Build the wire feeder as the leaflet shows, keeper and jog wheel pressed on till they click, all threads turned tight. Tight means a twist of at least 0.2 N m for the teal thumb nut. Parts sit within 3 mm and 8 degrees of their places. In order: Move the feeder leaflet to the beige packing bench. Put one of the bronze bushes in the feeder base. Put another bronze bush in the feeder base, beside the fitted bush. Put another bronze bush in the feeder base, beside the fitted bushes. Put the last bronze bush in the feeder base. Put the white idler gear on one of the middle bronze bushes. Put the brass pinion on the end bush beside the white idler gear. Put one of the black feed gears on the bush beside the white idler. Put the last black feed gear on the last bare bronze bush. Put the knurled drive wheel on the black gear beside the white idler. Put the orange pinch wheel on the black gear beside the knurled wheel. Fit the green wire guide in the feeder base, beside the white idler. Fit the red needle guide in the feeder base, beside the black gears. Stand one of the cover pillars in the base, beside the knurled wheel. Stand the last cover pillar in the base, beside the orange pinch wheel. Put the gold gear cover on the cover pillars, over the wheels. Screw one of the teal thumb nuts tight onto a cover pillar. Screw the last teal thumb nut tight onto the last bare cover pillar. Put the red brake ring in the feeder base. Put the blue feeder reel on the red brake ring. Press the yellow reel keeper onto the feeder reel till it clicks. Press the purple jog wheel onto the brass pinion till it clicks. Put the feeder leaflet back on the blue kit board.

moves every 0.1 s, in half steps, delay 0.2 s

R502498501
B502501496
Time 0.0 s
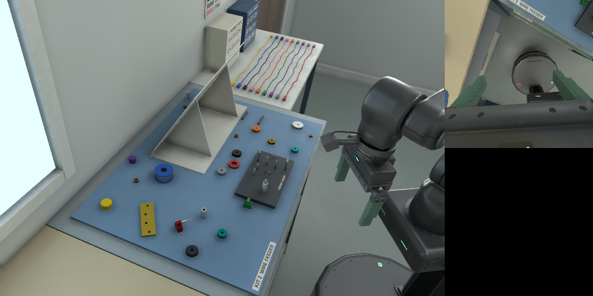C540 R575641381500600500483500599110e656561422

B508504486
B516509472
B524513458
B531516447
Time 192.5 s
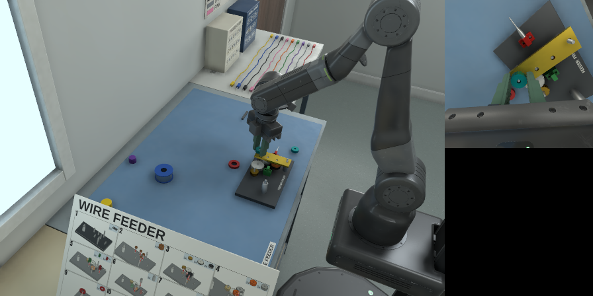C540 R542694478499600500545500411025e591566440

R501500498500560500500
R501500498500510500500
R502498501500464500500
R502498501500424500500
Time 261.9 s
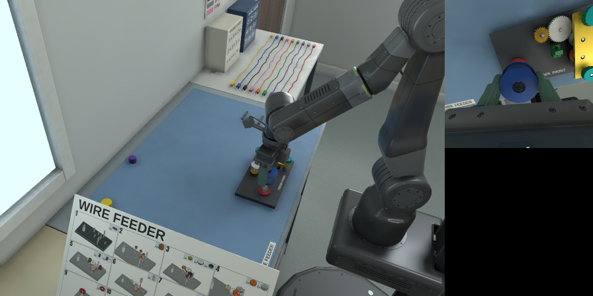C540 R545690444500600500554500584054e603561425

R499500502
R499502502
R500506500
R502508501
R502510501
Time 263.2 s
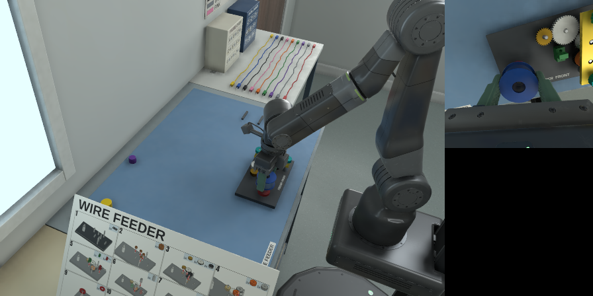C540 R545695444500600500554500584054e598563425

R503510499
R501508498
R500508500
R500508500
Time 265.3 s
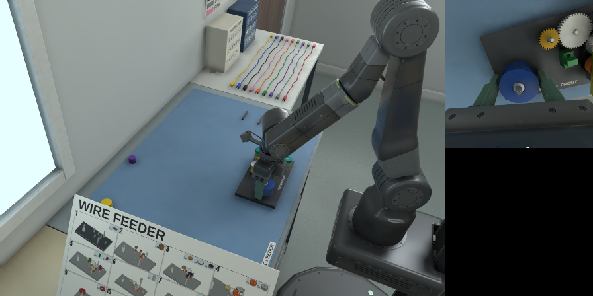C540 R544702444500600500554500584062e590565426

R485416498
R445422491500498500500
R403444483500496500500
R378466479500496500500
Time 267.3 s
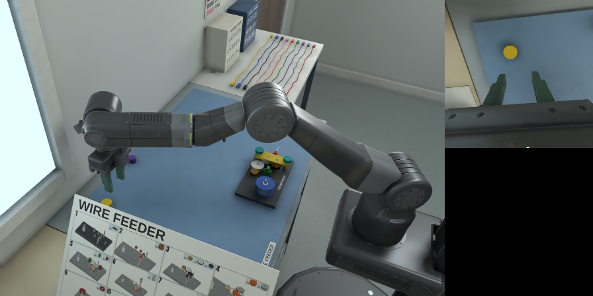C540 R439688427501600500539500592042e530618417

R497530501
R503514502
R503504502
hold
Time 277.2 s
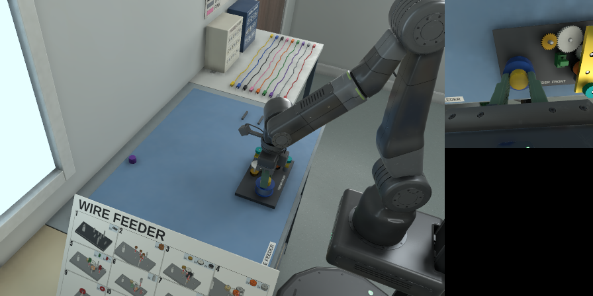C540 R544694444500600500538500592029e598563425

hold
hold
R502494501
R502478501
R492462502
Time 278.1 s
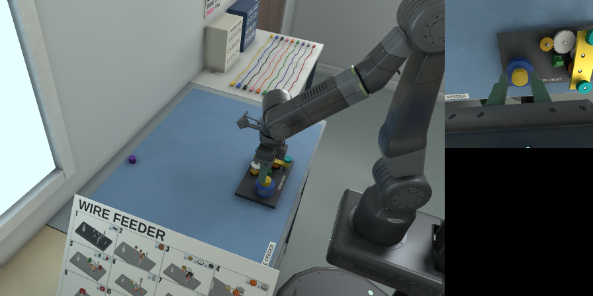C540 R541687445500600500538500592036e601562426

R368502539
R369504537
R371506538
R371508538
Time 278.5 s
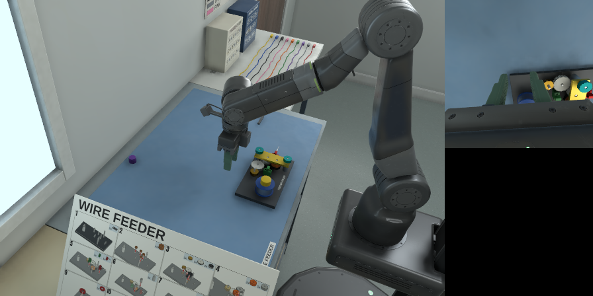C540 R511685454501600500538500592036e577571430

R371510538
R371512538
R371516538
R374518537
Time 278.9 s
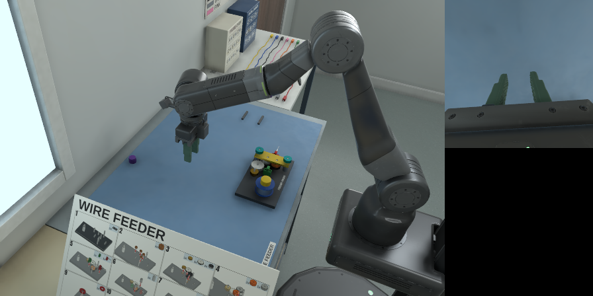C540 R486687461501600500538500592036e561581434

R379520536
R390522533
R410524526
R432524521
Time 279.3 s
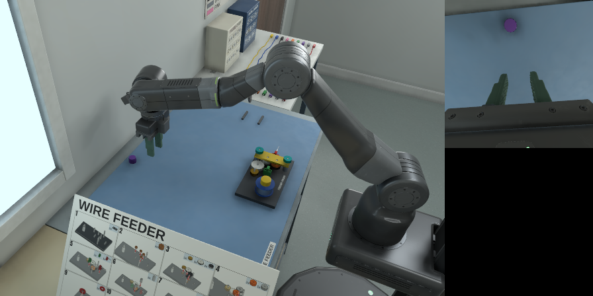C540 R458691469501600500538500592036e541603439

R461524512
R483520506
R495510501
hold
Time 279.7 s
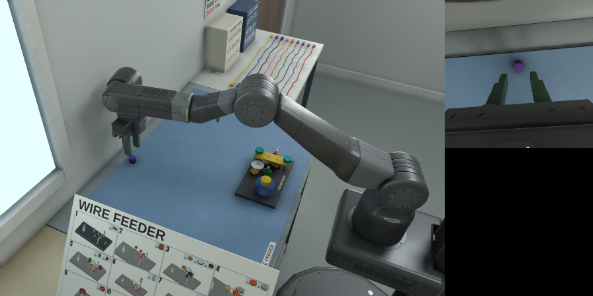C540 R443697474501600500538500592036e529624442

hold
hold
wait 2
R504496500
hold
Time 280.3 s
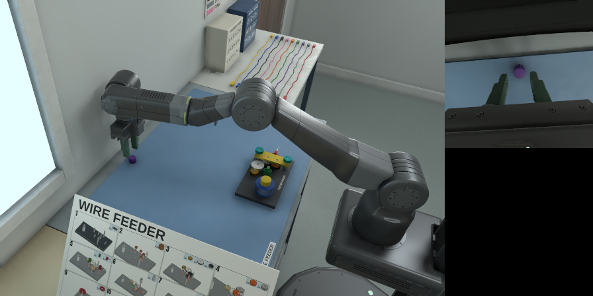C540 R442698474500600500538500592036e528626442

hold
hold
R503502499
R503508499
R503516499
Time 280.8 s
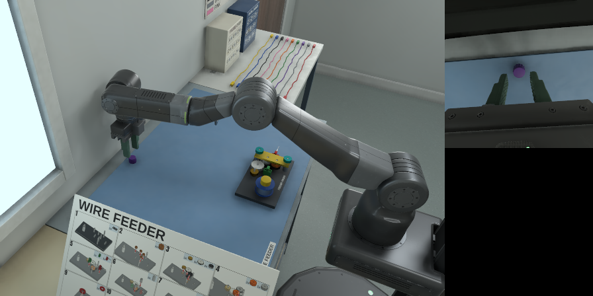C540 R442698474500600500538500592036e528625442

R504524500
R504528500
R502528501
R502522501
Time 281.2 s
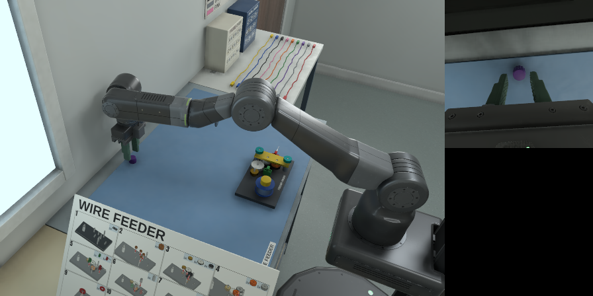C540 R442702474500600500538500592036e528626442

R503514499
R503504499
hold
R502498501500500500475
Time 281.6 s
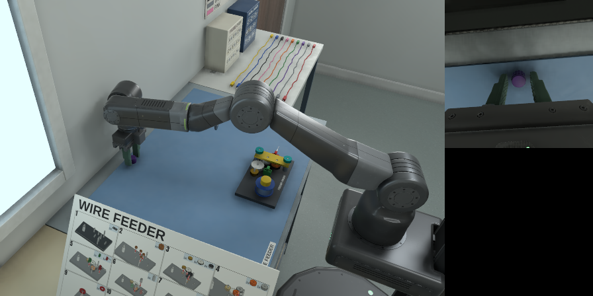C540 R443707474500600500538500592036e527628442

hold
hold
hold
hold
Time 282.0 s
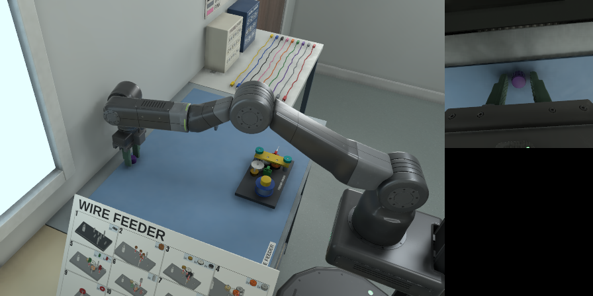C540 R442707474500600500538500592028e527628442

hold
hold
R503498499
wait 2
R507482500
R517466498
R552456494
R592458489
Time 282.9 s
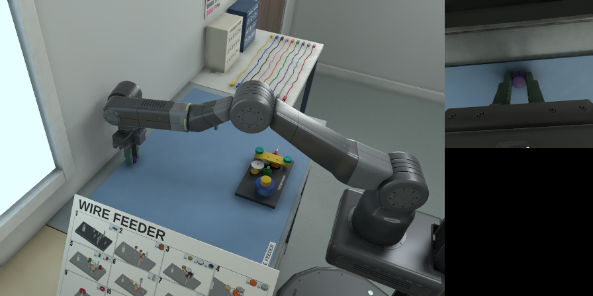C540 R443706474500600500538500592022e528627442

R622460486
R636468482
R638474481
R640476482
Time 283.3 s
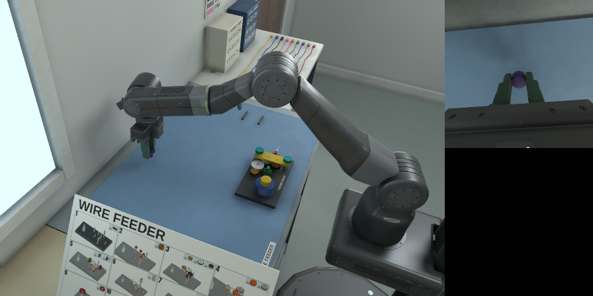C540 R460697472500600500538500592022e540604440

R640480482
R641484481
R641488481
R640490482
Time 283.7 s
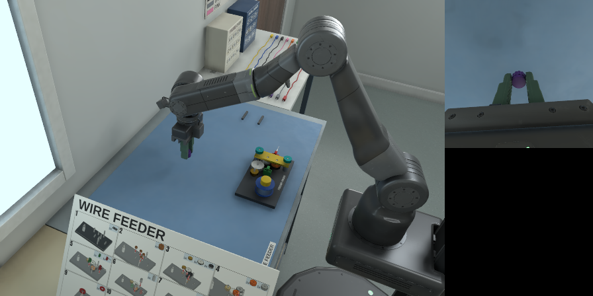C540 R493692467499600500538500592022e566578436

R635494484
R626498483
R606504485
R582510490
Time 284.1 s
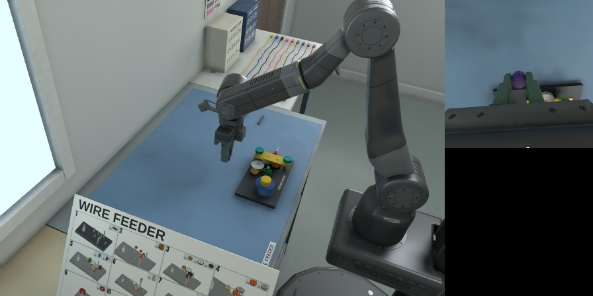C540 R519690464500600500538500592022e581569434

R550516494
R525518496
R510512499
hold
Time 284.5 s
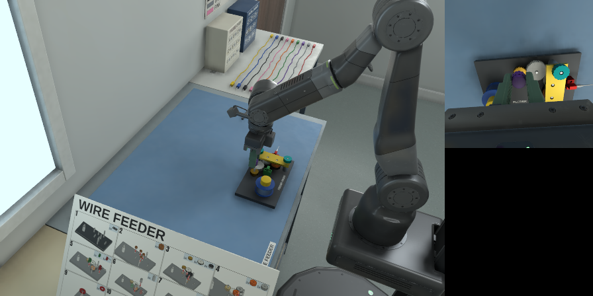C540 R538693462500600500538500592022e591565432

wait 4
R500500500
hold
hold
R501500498
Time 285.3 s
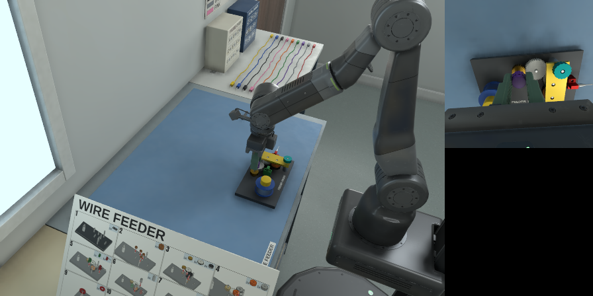C540 R538694462500600500538500592022e591565433

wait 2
R502500501
R502504501
R500506500
R501508498
R503508499
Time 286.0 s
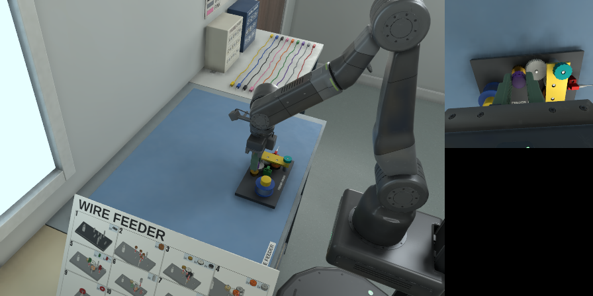C540 R538695462500600500538500592022e590566433

R503508499
R502508501
R500508500
R501508498
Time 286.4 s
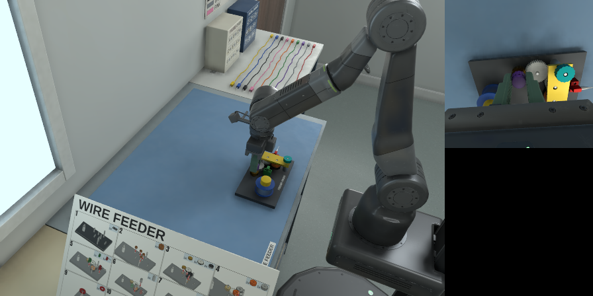C540 R538697462500600500538500592022e589566433

R501508498
hold
hold
hold
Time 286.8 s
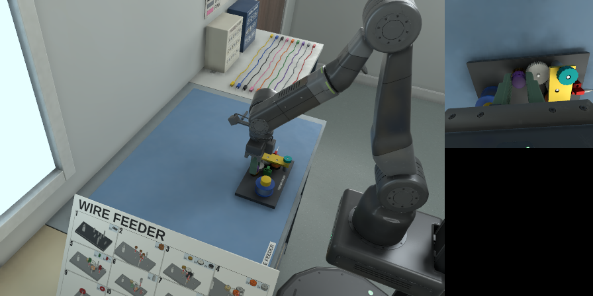C540 R538699461500600500538500592022e587567433

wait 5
R502504501
R502508501
R502512501
R502514501
R502516501
hold
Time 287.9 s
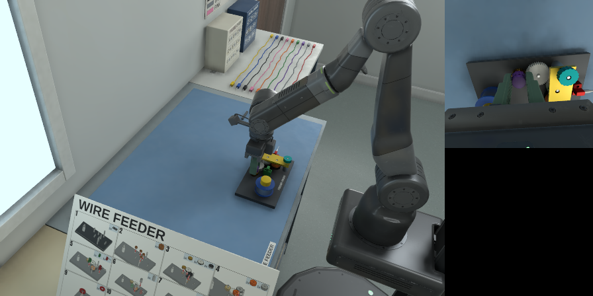C540 R538699462500600500538500592022e587567433

hold
R501504498
R501496498
hold
hold
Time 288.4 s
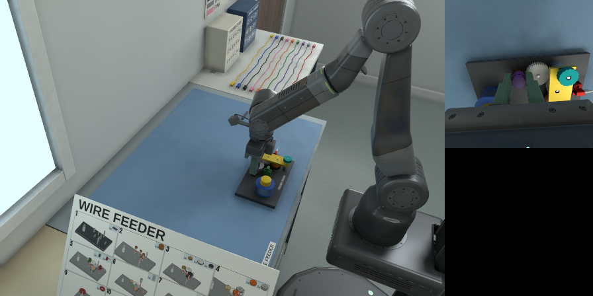C540 R538699462500600500538500592022e587567433

hold
R503494499500500500510
R503494499500500500508
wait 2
R500498500
hold
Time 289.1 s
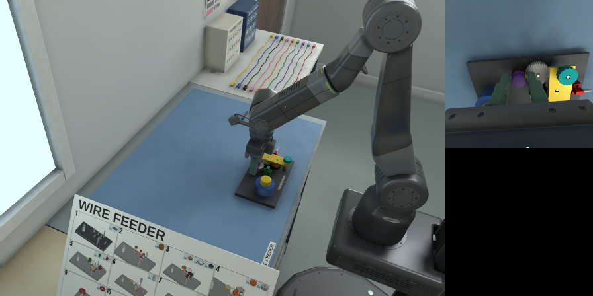C540 R538698461500600500538500592030e587567433

R502492501
R503472499
R494452483499500502500
R479434453495500501500
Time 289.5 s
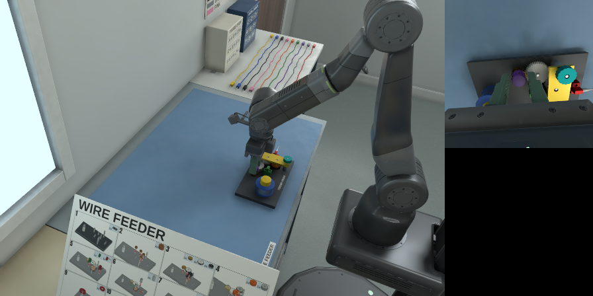C540 R538697462501600500538500592030e588566433

R463426425491500504500
R452426405488500505500
R446428394485500505510
R443430391483500506500
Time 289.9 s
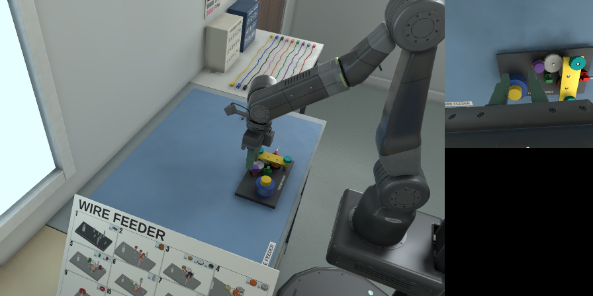C540 R532683450498600495538505592030e597563429

R443432388482498508500
R443434388482498508500
R443434388479500508500
R441436387479500508500
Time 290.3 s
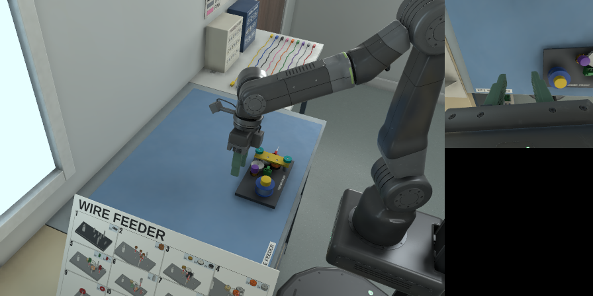C540 R519666423493598483537519591040e602562423

R442438385479500508500
R442440385479500508500
R442440385480498507500
R440440384482498508500
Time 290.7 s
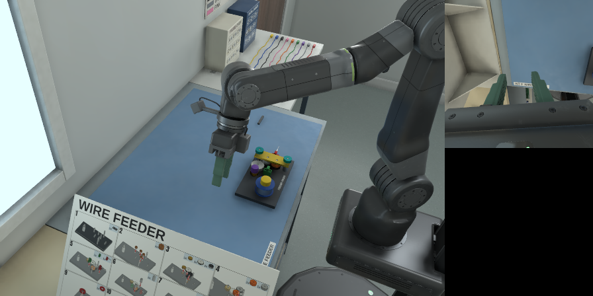C540 R508654402488595470536532588040e601562420

R441444387483500509500
R445450392484500507500
R450460404486500504500
R457472419489500503500
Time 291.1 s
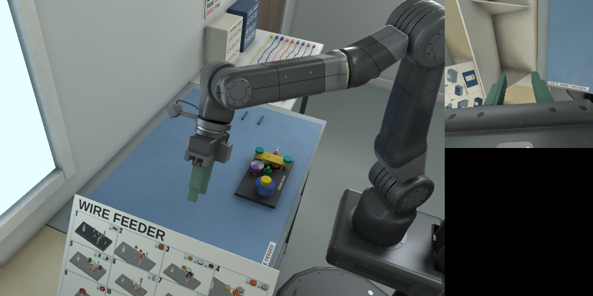C540 R495642378484590459533544584040e595564415

R469486442494500503500
R482502467
R493508484
hold
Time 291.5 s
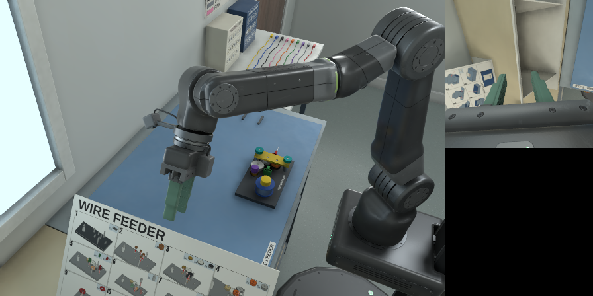C540 R487637362482587454532549581040e587567409

hold
R503498502499500502500
hold
hold
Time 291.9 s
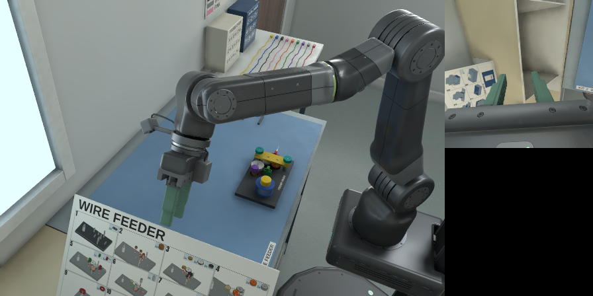C540 R486639360482587454532550581040e586568408

R499510495
R495524488
R496532484
R496532484
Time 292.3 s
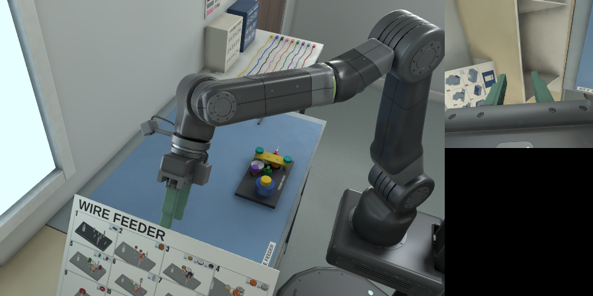C540 R486641359482587454532550581040e585569407

R495526488
R498518492
R500510496
R502506497
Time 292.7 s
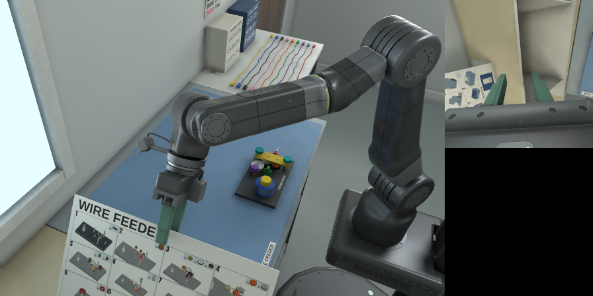C540 R484647356482587454532550581040e583570405

hold
hold
R502498501500500500460
hold
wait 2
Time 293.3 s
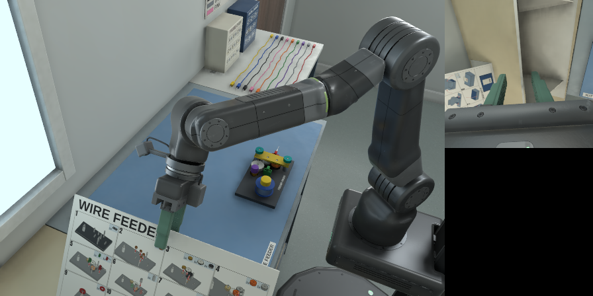C540 R484648355482587454532550581040e582570404

hold
hold
hold
R503496502
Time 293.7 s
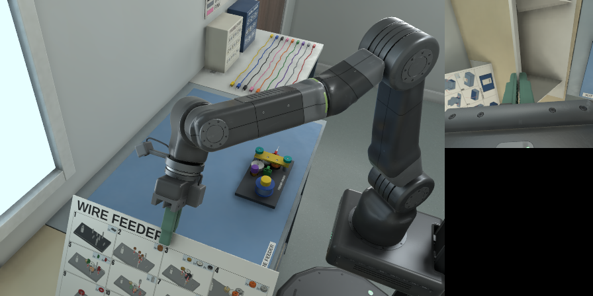C540 R484648355482587454532550581002e582570404

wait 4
R505494503
hold
hold
hold
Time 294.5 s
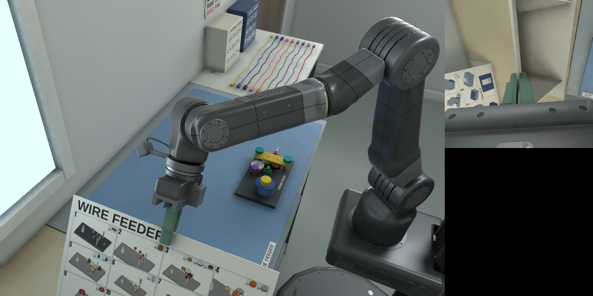C540 R484648356482587454532549581002e582570404

R502484501
R502468501
R503446502
R503428502
R504414505
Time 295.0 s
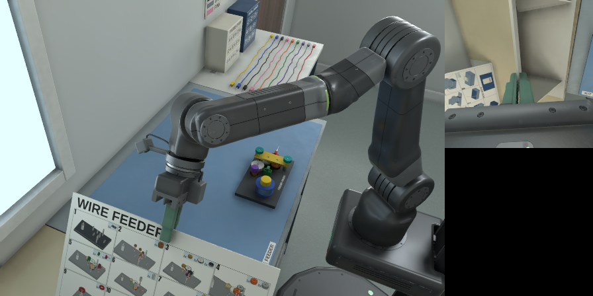C540 R484645356482587454532549581002e583570405

R505414512496502502500
R507432536496506502500
R509458561499510502500
R513480577499514502500
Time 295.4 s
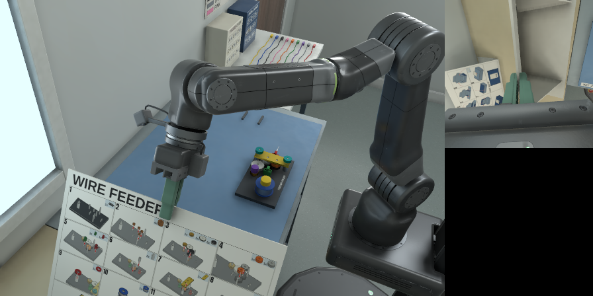C540 R485629357482587454532549581002e586568406

R513492581499516502500
R513496584500518500500
R513496581500520500500
R513498581497520501500
